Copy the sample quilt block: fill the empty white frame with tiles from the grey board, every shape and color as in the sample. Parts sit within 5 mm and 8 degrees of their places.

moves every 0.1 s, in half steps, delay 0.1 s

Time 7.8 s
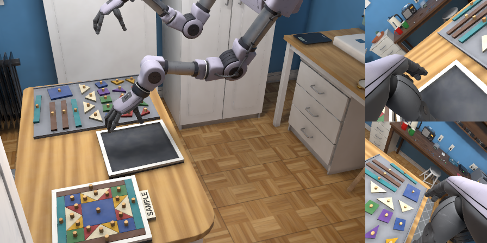C533 R423649655500600500404500472096t515488623i526605624m505606625r484606622l460602603e510649669 L450694541500600500596500528096t515512623i526395624m505394625r484394622l460398603e547652577

hold
B500500503
B501499509
B502499518
B504498528
B505498538
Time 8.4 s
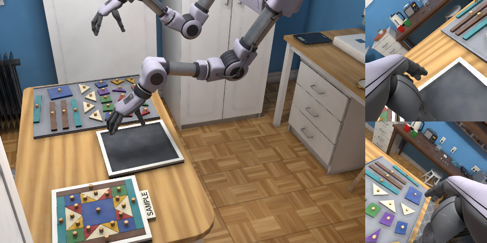C533 R421649648500600500405500467096t515488623i526605624m505606625r484606622l460602603e507649665 L453694535500600500595500533096t515512623i526395624m505394625r484394622l460398603e548652576

B506497547
B507497556
B507496563
B508496568
B509495575
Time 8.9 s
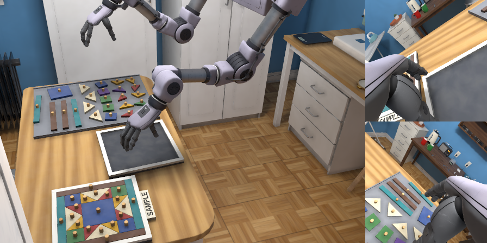C533 R416649616500600500414500449096t515488623i526605624m505606625r484606622l460602603e497649650 L470694512500600500586500551096t515512623i526395624m505394625r484394622l460398603e555652571

B510495579
B510495581
B510495583
B511495587
B511495587
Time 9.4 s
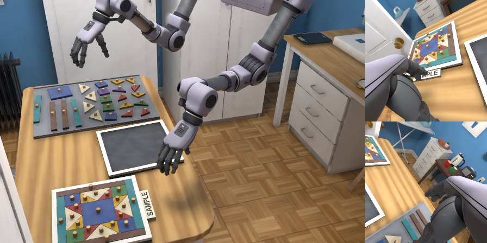C533 R421649570500600500432500426096t515488623i526605624m505606625r484606622l460602603e488649626 L502694486500600500568500574096t515512623i526395624m505394625r484394622l460398603e567652567

B511495587
B510495582
B509496578
B509496573
B508496568
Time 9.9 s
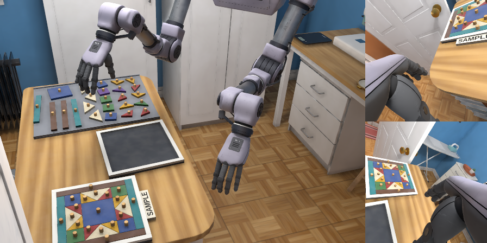C533 R436649530500600500454500411096t515488623i526605624m505606625r484606622l460602603e486649605 L538694471500600500546500589096t515512623i526395624m505394625r484394622l460398603e577652567

B508496562
B507497556
B506497549
B504497539
B503498530
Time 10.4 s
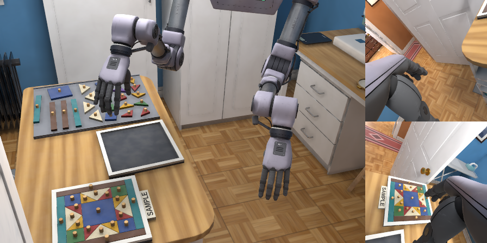C533 R455649504500600500473500404096t515488623i526605624m505606625r484606622l460602603e489649585 L566694466500600500526500596096t515512623i526395624m505394625r484394622l460398603e586652568

B502499521
B502499511
hold
hold
hold
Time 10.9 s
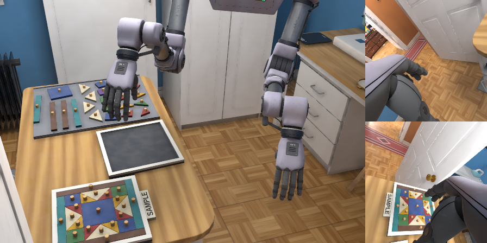C533 R460649498500600500478500402096t515488623i526605624m505606625r484606622l460602603e490649580 L573694466500600500522500598096t515512623i526395624m505394625r484394622l460398603e588652569

hold
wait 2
Rr500498500
Rr502475500l502490504
Rr505445484l508461504
Rr504443458l512440482
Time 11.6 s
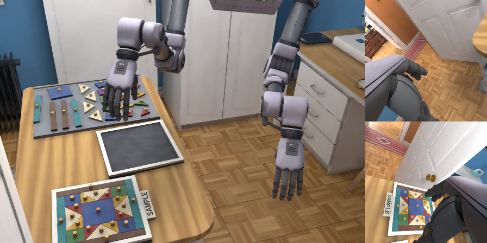C533 R460649498500600500478500402096t515488623i526605624m505606625r487575620l464585609e490649580 L573694466500600500522500598096t515512623i526395624m505394625r484394622l460398603e588652569

Rr502465447l509451455
Rr500489468l504479459
Rl500499479
Rr500500495l500500494
R499502503t500502501i500498501m500498500r500501496l500500495
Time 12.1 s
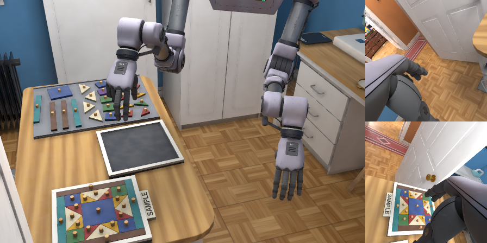C533 R460649498500600500478500402096t515488623i526605624m505606625r489539569l473537563e490649580 L573694466500600500521500598096t515512623i526395624m505394625r484394622l460398603e588652569

R488506512500504500500t500505501i499495501m500494500
R474512525500510500500t500508501i499492501m500491500
R459520540500516500500t500510501i499491500m500490500
R447526553500522500500t500510500i499491500m500490500
R438532563500526500500t500510500i499490500m500490500
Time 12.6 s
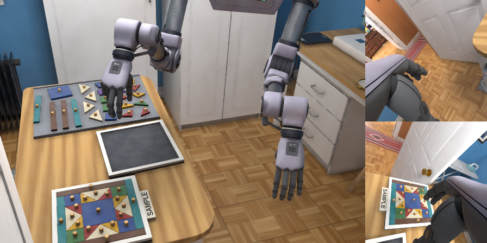C533 R453653505500600500468500405078t515500625i525593626m505594625r489540566l473537559e483652589 L573694466500600500522500598096t515512623i526395624m505394625r484394622l460398603e588652569

R432534568500528500500t500510500i499490500m500490500
R429536572500528500500t500511500i499490500m500489500
R428534570500526500500t500511500i499490500m500489500
R428538570500528500500t500510500i499489500m500489500
R428538570500528500500t500510500i499489500m500490500
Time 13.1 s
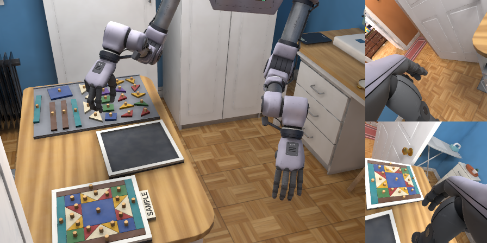C533 R435662522500600500446500416045t515516625i523576626m505576625r489540566l473537559e464651614 L573694466500600500522500598096t515512623i526395624m505394625r484394622l460398603e588652569

R430540569500528500500t500510500i499494500m500490500
R428540570500528500500t500508500i499494500m500495500
R429542572500528500500t500503500m500496500
R428540570500528500500m500499500
R430542569500528500500t500506499i500496499m500496499r500500499
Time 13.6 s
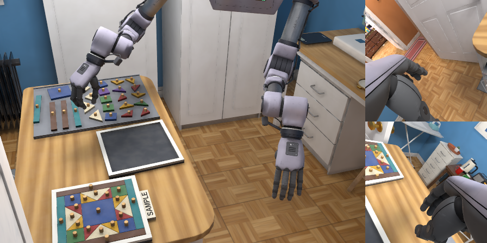C533 R418671538500600500429500430026t515526625i522567626m505567625r489540566l473537559e449641634 L573694466500600500522500598096t515512623i526395624m505394625r484394622l460398603e588652569

R428544570500528500500t500502500i500499500m500499500
R429546572500528500500
R430546569500528500500i500501500
R429548572500528500500r500500501
R430548569500528500500
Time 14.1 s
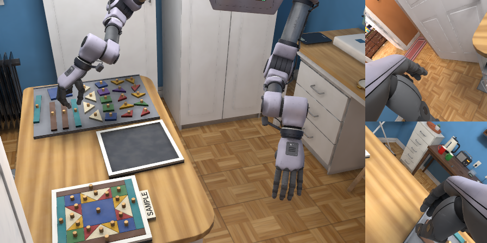C533 R398684558501600500412500452022t515528625i522566625m505565625r489540566l473537559e435621650 L573694466500600500522500598096t515512623i526395624m505394625r484394622l460398603e588652569

R429548572501528502500
R429550572501528502500
R429550572500528500500
R430552569500528500500
R436546562501526502500
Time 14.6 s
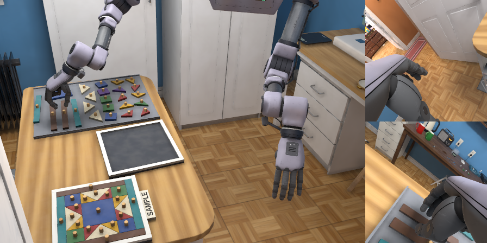C533 R381695574501600500404501472023t515528625i522566625m505565625r489540566l473537559e434618653 L573694466500600500522500598096t515512623i526395624m505394625r484394622l460398603e588652569

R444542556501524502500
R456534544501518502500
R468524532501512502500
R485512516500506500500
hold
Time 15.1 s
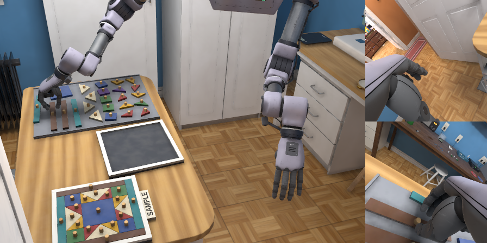C533 R369704586501600500401501488023t515528625i522566625m505565625r489540566l473537559e438624651 L573694466500600500521500598096t515512623i526395624m505394625r484394622l460398603e588652569

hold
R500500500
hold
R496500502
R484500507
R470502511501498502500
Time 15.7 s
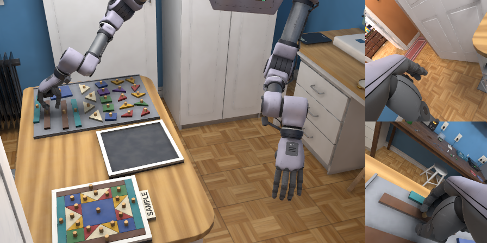C533 R368704586500600500401500488023t515528625i522566625m505565625r489540566l473537559e437624651 L573694466500600500521500598096t515512623i526395624m505394625r484394622l460398603e588652569

R463508515
R469516514500498500500
R482512508
hold
hold
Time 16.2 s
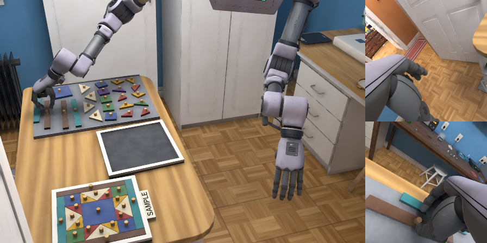C533 R361706588500600500401500487023t515528625i522566625m505565625r489540566l473537559e438626648 L573694466500600500521500598096t515512623i526395624m505394625r484394622l460398603e588652569

R501500502
R501504502t500503500i500498500m500498500
R501516502t500506500i500495500m500495500
R501528502498498501500m500495500
R500524500t500505500i500495500m500495500
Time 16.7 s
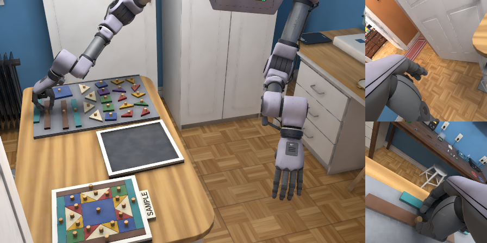C533 R362709589500600500401500487014t515533625i522562625m505561625r489540566l473537559e439628646 L573694466500600500521500598096t515512623i526395624m505394625r484394622l460398603e588652569

R500516500t500505500i500495500m500495500
Rt500505500i500495500m500495500
Rt500501500i500498500m500495500
Ri500500499m500494500
Rt500505499i500497499m500499499
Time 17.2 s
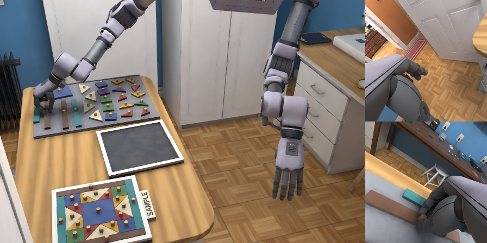C533 R361711589500600499401500486006t515535625i521558626m505554626r489540566l473537559e440630645 L573694466500600500521500598096t515512623i526395624m505394625r484394622l460398603e588652569

R500502500t500508498i500495499r500500498l500500499
Rr500500497l500500498
Rt501506498m500499499r500500497l500500497
Rr500500497
Rl500501498
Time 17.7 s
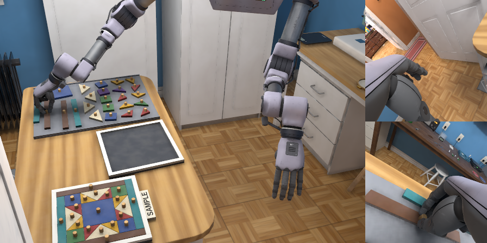C533 R361711589500600499401500486004t515537625i521558626m505555625r489540563l473537556e441630645 L573694466500600500521500598096t515512623i526395624m505394625r484394622l460398603e588652569

hold
Rr500501499
R500498500
R500488500
R498474501
R498456501
R502448499
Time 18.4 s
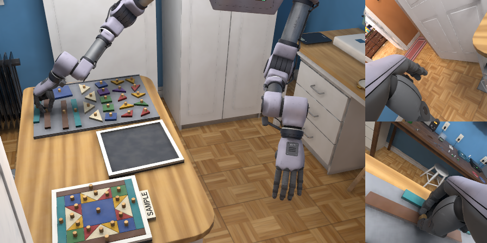C533 R361708589500600499401500486004t515537625i521558626m505555625r488541561l473538555e438625648 L573694466500600500522500598096t515512623i526395624m505394625r484394622l460398603e588652569

R514464496500494500500
R527486492502486499500
R544496487502476499500
R555494480500470500500
R566494477499464498500
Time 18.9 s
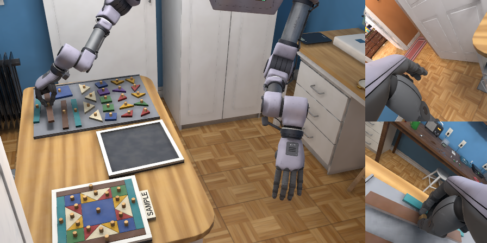C533 R366702587499600500403499478004t515537625i521558626m505555625r488541561l473538555e434617653 L573694466500600500522500598096t515512623i526395624m505394625r484394622l460398603e588652569

R573496476499462498500
R577496476499460498500
R574496475499460498500t501506498i500494498m500499500r500500499l500500499
R576498474499460498500
R574498475499460498500
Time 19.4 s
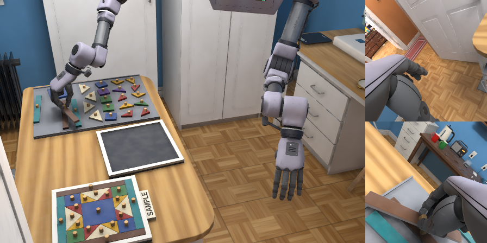C533 R387700581499600500417499444004t515537624i521558626m505555625r488541560l473538555e432607660 L573694466500600500522500598096t515512623i526395624m505394625r484394622l460398603e588652569

R576498474499460498500
R574498475499460498500
R576500474499458498500
R575502477500458500500
R573502476500462500500
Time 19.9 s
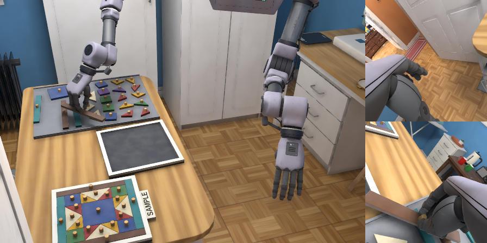C533 R406700575500600500443500418004t515537624i521558626m505554625r488541560l473538554e433607663 L573694466500600500521500598096t515512623i526395624m505394625r484394622l460398603e588652569

R574502473499462498500
R576504474499460498500
R574504475499460498500
R574504475500460500500
R574504473500460500500
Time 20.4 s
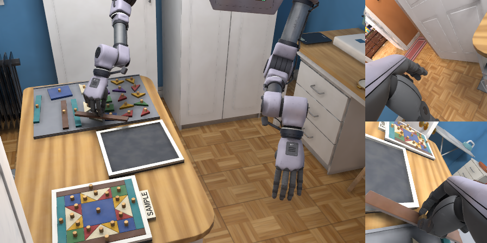C533 R426701569500600499474499403004t515537624i521558626m505554625r488541560l473538554e441618665 L573694466500600500521500598096t515512623i526395624m505394625r484394622l460398603e588652569

R574506475500460500500
R574506475500460500500
R569506478500462500500
R559506480499468498500
R545504484499474498500
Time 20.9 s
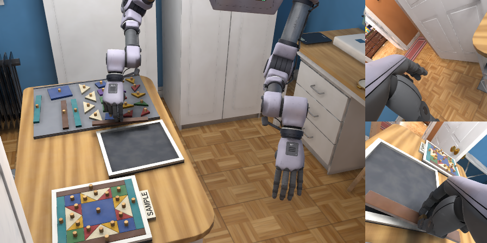C533 R444703563500600499508499400004t515537624i521558626m505554625r488541560l473538554e451631664 L573694466500600500521500598096t515512623i526395624m505394625r484394622l460398603e588652569

R533506490500482500500
R517516494
R506526499
R500520500
hold
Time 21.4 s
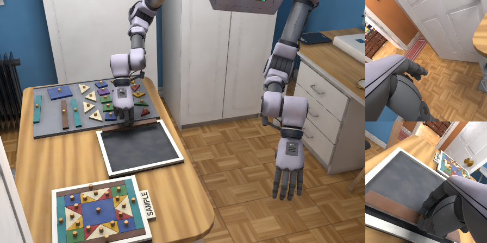C533 R450707561500600499518499402004t515537624i521558626m505554625r488541560l473538554e457637662 L573694466500600500521500598096t515512623i526395624m505394625r484394622l460398603e588652569

R498500501500498500500
hold
hold
R496502502497502497500
R495506502494504496500
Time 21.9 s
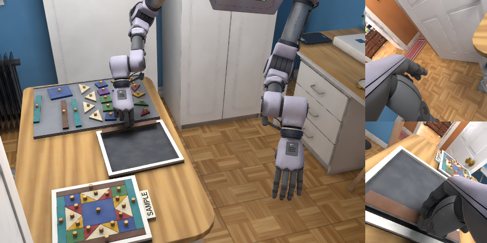C533 R450707561501600499519499402004t515537624i521558626m505554625r488541560l473538554e456636662 L573694466500600500522500598096t515512623i526395624m505394625r484394622l460398603e588652569

R495510504
R501514502
R502514499
R499512498
R496508502t502506499
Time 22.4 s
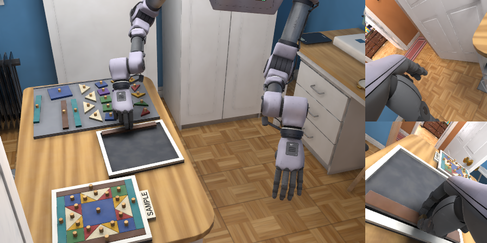C533 R450710561502600496517496402004t515537624i521558626m505554625r488541560l473538554e458637662 L573694466500600500521500598096t515512623i526395624m505394625r484394622l460398603e588652569

R493504503
R491502504
R493500503
R496502502
R500502500
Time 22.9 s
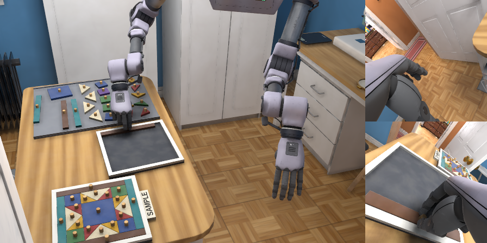C533 R448711562502600496517496402004t515537625i521558626m505554625r488541560l473538554e457637662 L573694466500600500522500598096t515512623i526395624m505394625r484394622l460398603e588652569

R500502500
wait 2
Rt501503499i500497499
Rt499500500i500499500m500499500
R500500500500498500500t500499500i500501500m500501500
hold
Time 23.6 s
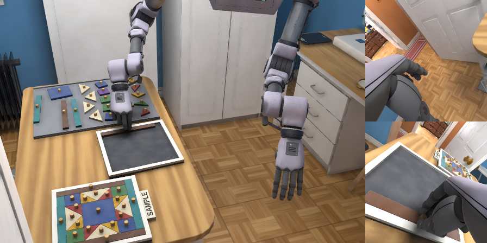C533 R448711562502600496517496402006t515536625i521559626m505555625r488541560l473538554e457637662 L573694466500600500521500598096t515512623i526395624m505394625r484394622l460398603e588652569

Rt501499500i500501500m500502500
Rt500499500i500501500m500502500
Rt500495500i500505500m500506500
Rt500493499i501507499m500508500r500499503l500500503
Rt500493499m500508500r500499504l500499504
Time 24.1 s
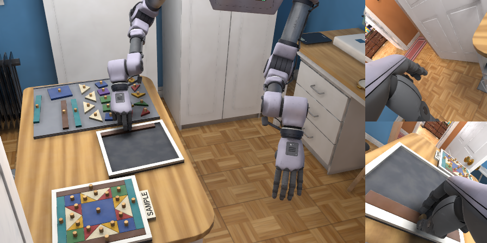C533 R448711562502600496518496402014t515533625i522563626m505560625r488541560l473538554e457637662 L573694466500600500522500598096t515512623i526395624m505394625r484394622l460398603e588652569

R500498500t500496500i500502500r500499504
R500492500m500502500r500500503l500500502
R500484500500502500500
R500476500l500500501
R498472501
